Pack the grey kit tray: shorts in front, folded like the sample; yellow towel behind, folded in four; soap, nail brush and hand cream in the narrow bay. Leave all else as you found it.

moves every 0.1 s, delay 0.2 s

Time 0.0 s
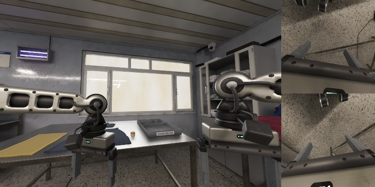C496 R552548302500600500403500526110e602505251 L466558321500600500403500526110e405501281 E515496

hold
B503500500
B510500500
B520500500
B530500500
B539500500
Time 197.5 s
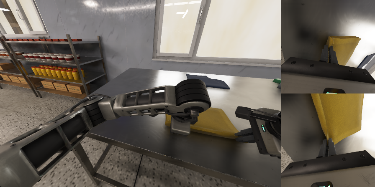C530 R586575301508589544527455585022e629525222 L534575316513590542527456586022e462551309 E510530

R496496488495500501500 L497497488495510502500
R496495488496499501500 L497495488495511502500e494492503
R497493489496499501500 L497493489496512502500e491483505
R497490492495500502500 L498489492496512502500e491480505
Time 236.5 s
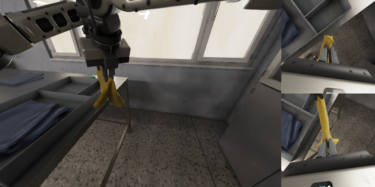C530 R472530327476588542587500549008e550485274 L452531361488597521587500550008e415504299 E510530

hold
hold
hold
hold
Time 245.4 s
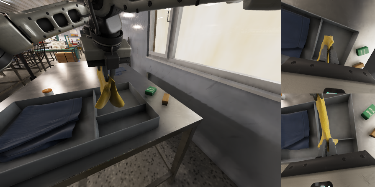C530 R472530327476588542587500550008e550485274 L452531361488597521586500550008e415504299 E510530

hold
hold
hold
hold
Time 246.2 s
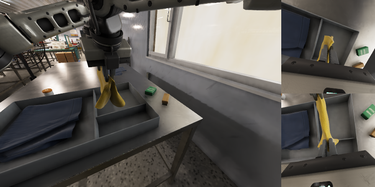C530 R472530327476588542587500550008e550485274 L452531361488597521586500550008e415504299 E510530

hold
hold
hold
hold
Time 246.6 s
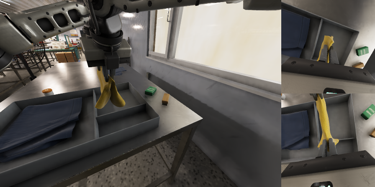C530 R472530327476588542587500550008e550485274 L452531361488597521586500550008e415504299 E510530

hold
hold
hold
hold
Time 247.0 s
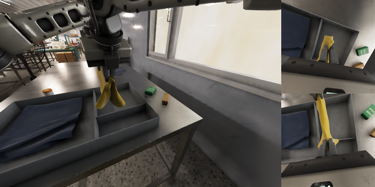C530 R472530327476588542587500550008e550485274 L452531361488597521586500550008e415504299 E510530

hold
R499500500 L499500500
R493500500499500502500 L494500501499500502500
R487500500499500503500 L488500501499500503500e499496498
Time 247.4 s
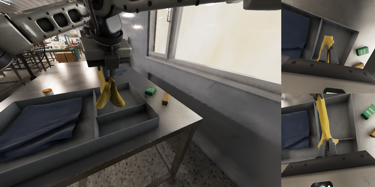C530 R472530327476588542587500550008e550485274 L452531361488597521586500550008e415504299 E510530

R483500501498500504500 L485500502499500504500e499493496
R481500502498501505500 L483500503498501505500e500495497
R480501502498501505500 L483501503498501506500e501497499
R480501502498501506500 L483501503498501506500e501496498
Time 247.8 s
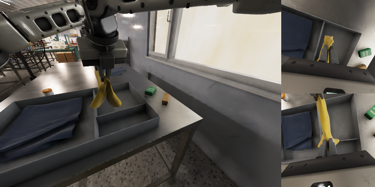C530 R467530328473587541587504549008e547486274 L448531361485597519587504550008e415503298 E510530

R480501502497501507500 L482501504498501506500e502493498
R481501503497501507500 L483501504497501507500e504495499
R482502503497501507500 L483503504497501508500e504498501
R482503503497501507500 L484503505497501508500
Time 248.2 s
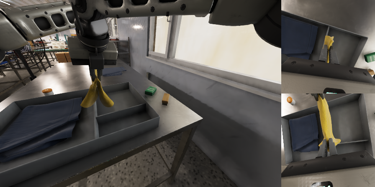C530 R459531329467586538587513547008e542489276 L441531363477596517587512548008e415501297 E510530

R483503503497501508500 L485503505497502508500
R484504503497501508500 L486504505497502508500
R486504503497502508500 L487505504497502508500
R487505503496502508500 L489505504497502509500
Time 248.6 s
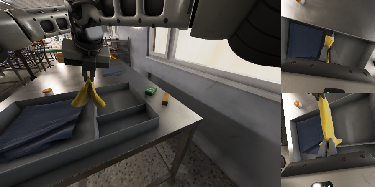C530 R451532330458584535586525545008e537494279 L433533365466593513586525544008e418501298 E510530

R489505503496501508500 L491505504497502509500
R491506503496501509500 L492506504497501509500
R492506502497502509500 L493506503496502509500
R494507502497502509500 L495507502496502509500
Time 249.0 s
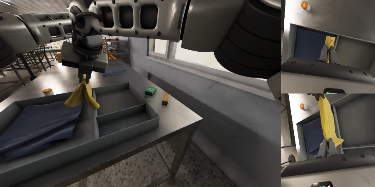C530 R446534331450581532584535541008e537497280 L429535366457590510584536541008e419502299 E510530

R496508501496501508500 L496507502497502508500
R498509500496501507500 L497509501497502508500
R501514501498501505500 L501515502
R505520503499501503500 L505520503499500503500
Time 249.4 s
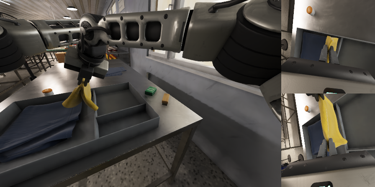C530 R443537332441576529580547537008e539501283 L427538367446584507580548537008e422503301 E510530

R509525504499500502500 L508524504
R512525505 L511525505
R513521505 L513521506
R513516506501500499500 L513517506501500500500
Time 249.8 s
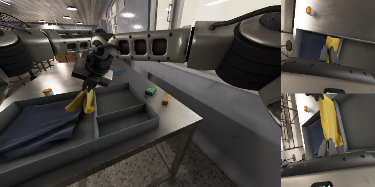C530 R445545333438573528577552535008e544504286 L429546368442581506577553535008e424506303 E510530

R515513506 L514514506502501499500
R516512507501500498500 L515512507
R517511507 L517511508501501499500
R517510507501500499500 L517510508502500499500
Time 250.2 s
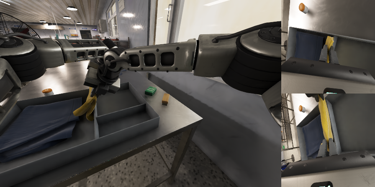C530 R450553336438573529578551536008e549507287 L434553371443582507578552536008e428510306 E510530

R517508508501500499500 L517508508502500499500
R517507508501500498500 L518507508502501499500
R517505507 L517505508501501498500
R517504507501501499500 L516504508501501499500
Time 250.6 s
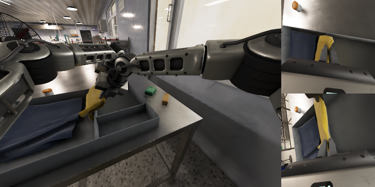C530 R458557340440574530579549537008e555509289 L442558375444582509579549537008e436513309 E510530

R516503507 L515503507501500499500
R514502506500500499500 L513502506
R508501503500500499500 L508501504501501499500
L503500502501501500500
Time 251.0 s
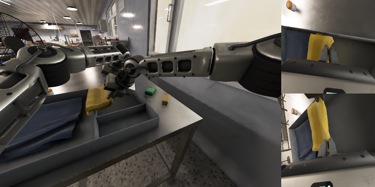C530 R465559343441575532580548536008e559509289 L449560378446583510580547537008e443515310 E510530

hold
hold
hold
hold
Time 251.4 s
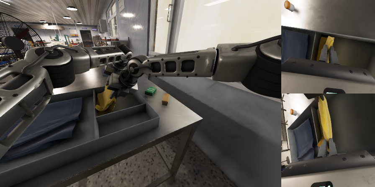C530 R467559343442575532580547536008e560509289 L450560378446583511580547537008e444515310 E510530

R502501501 L502501501
R505502502500500499500 L505502502501500499500
R508502503501500499500 L507503503
R508503503501500499500 L508504504501500499500
R508504504501500499500 L508504504502501499500
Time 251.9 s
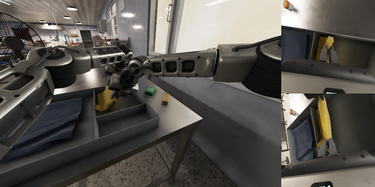C530 R468560344443575532581546537008e561509289 L452560379447584512581546537008e445516310 E510530

R509504504 L509505504
R510504504501500498500 L509504504502500499500
R511505504 L511505505502500499500
R510505504501500498500 L510505505502501499500
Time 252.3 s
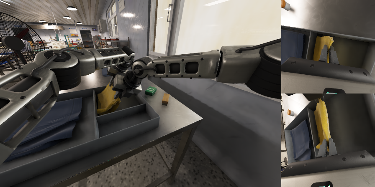C530 R471561345443576533581545537008e563510289 L455562381448584514581545537008e447517310 E510530

R511506505501500498500 L510506505502501499500
R511506505501500498500 L510507505502500498500
R510506505501500498500 L510507505502500498500
R510506504502500498500 L510506505502501498500
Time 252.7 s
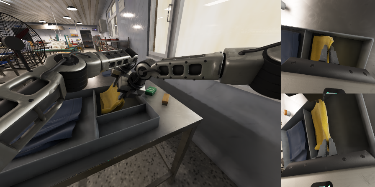C530 R476564347446577534583542538008e565511289 L460564382449585516582542538008e452519311 E510530

R510506504502500498500 L510506505502501498500
R510506504501500498500 L509506505502501498500
R509506504501500498500 L509506505502501498500
R508506504501500498500 L508505504502500498500
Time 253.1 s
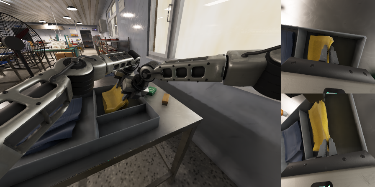C530 R480566349447577536584539539008e567511289 L464567384452586518584539538008e456522311 E510530

R507505503501500498500 L507505504502500499500
R506505503 L506505504502500499500
R505504502501500499500 L505504503502500499500
L503502502
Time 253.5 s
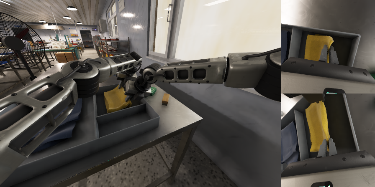C530 R484569351449578537585537539008e568513289 L467570386453586521585537539008e460524311 E510530

R501500500
hold
hold
R500500500500500499522 L500500500500500500523
hold
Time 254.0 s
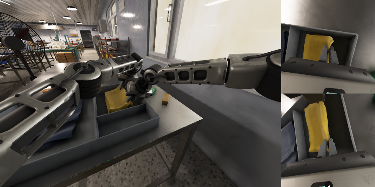C530 R484570351450578537585536539008e569513289 L468570387454586522585536539008e461525310 E510530

R500500500500500500500
hold
hold
hold
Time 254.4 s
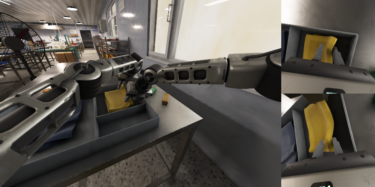C530 R484570351450578537585536539030e569513289 L468570387454586521585536539031e461525310 E510530

R502498499 L502498500501501500500
R504494497500501499500 L505493499502502499500
R506490496 L508488497503502499500
R508488495500501498500 L509486496503503499500
R510487495500502498500 L510486497504503499500
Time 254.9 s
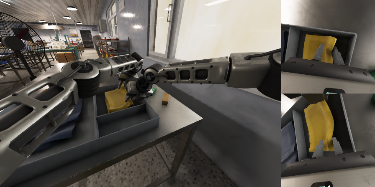C530 R485568351451579537585535538030e570511288 L469568386455586524586534539031e458522310 E510530

R511486495500502498500 L509485497504504498500
R513487494499502497503 L509485497504505498503
R514487493499503496500 L508487498504505497500
R515486494499503496500 L508487499504505496504
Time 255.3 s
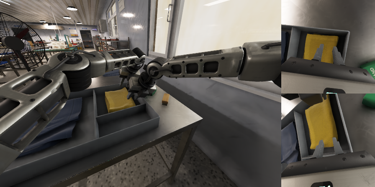C530 R490563348454580539587533536030e573506285 L474562385458585531588531536031e453516310 E510530

R515487494499504496500 L508488499503505496500
R515487494499504496504e504484490 L507489499503506496500
R516488494499504495500 L506490499503506496500
R516489494499503495500 L505490500503505496504
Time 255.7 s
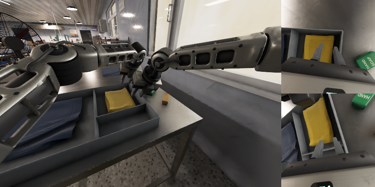C530 R495558346460583539590529532033e575501282 L477557384464585538592525531035e449513309 E510530

R515491494499503496500 L505493500503505496500
R513492495499503497503 L503494500502504497500
R511493496500503497500 L501495500502504498500
R508496497 L501497500502503498500
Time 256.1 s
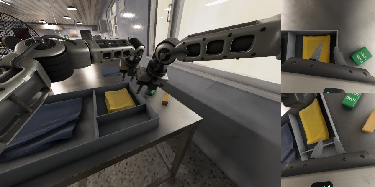C530 R502553343467585540593523527037e577496278 L479554384472585545595518525039e443511308 E510530

R504498499
hold
hold
hold
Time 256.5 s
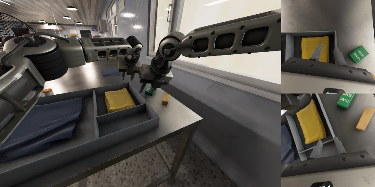C530 R505551342471586541595521524040e579494276 L479552384476585548597515521039e440510308 E510530

R504500500499501499500 L505500499499502500505
R509500500498503498503 L509501498499504499509
R513499499498504498500 L513501498499506498500
R515499499497504498503 L514501497500507498505
R517500499497504498500 L516501497500508498500
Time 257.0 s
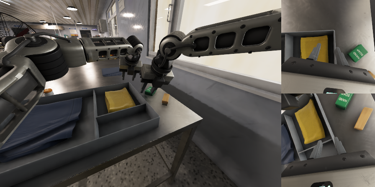C530 R507551342473587540595520522041e579494276 L481552384478585548597515518048e441510308 E510530

R517500499497505497500 L517502497499509498505
R519499499497506497500 L518503498499510498500
R520499499497506497505 L519504498499510497506
R521500499496506497500 L519504499499510497500
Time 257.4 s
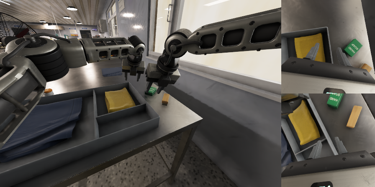C530 R515551342479590538598517514044e581492274 L489553382487586549599512505058e441511308 E510530

R521500498496506496500 L519504500499510497506
R522499498497506496500 L519505502499510497500
R522499498497506497504 L518506503499511497503
R522499498496506497500 L517507505499511498500
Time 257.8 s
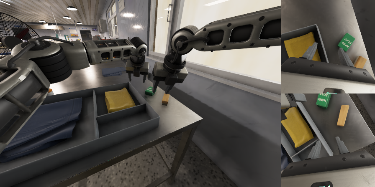C530 R524550341487593535599512505049e584492272 L497555382498587549599507490070e443513309 E510530

R521499499496506497500e501496495 L517508505499511498503
R521500499496506496500e501496496 L517510505499510498500
R520500498496506496504e502498497 L515512506500510498503
R519499499497505497500 L515514506500510498500
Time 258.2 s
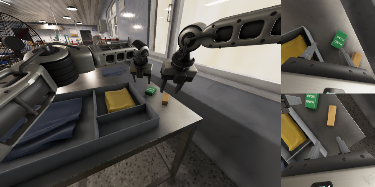C530 R533550340494595531600508495053e585490270 L504558384509588547597504474076e447516310 E510530

R518499499497505497500 L514515505499509499500
R517499498497505497500 L513513504499508499500
R515499498498504498503 L512513504500508499503
R513500499498504498500 L510511504500507499500
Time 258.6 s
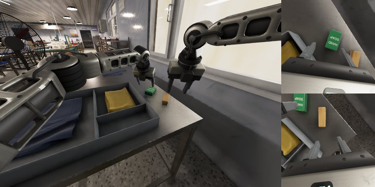C530 R540550340500596527599503488057e586490270 L510563386516588544593502463079e450520311 E510530

R511500499498503498500 L509510503499505499500
R507500499 L505506502500503499500
hold
hold
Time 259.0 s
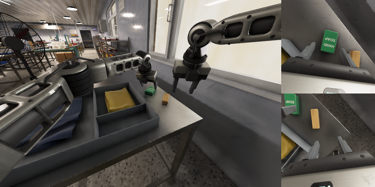C530 R546549339505597524598500482060e587490269 L514568388522588542588500453082e454524311 E510530

hold
L501502501
L501504502500500500497
L502507503
